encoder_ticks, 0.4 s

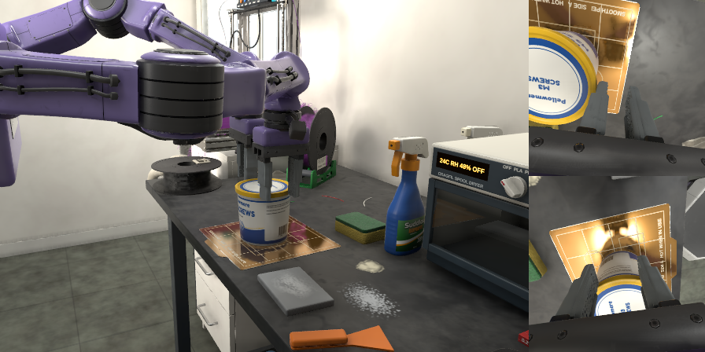R joints 85 38 94 86 51 110 101, 561 -173 119, -2 1 -100, -100 0 2, 50. L joints 118 -10 38 63 -11 -76 65, 560 -24 119, -2 2 -100, 0 100 2, 24. Torso joints 688. Camera 179 -894 369, 42 87 -26, 90 -44 0
3012,2481,3118,3022,2629,3304,3202,50,3388,1929,2477,2760,1921,1186,2792,24,688

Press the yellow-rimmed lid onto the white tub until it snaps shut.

3028,2477,3117,3029,2625,3315,3209,24,3397,1920,2484,2749,1930,1181,2794,24,688
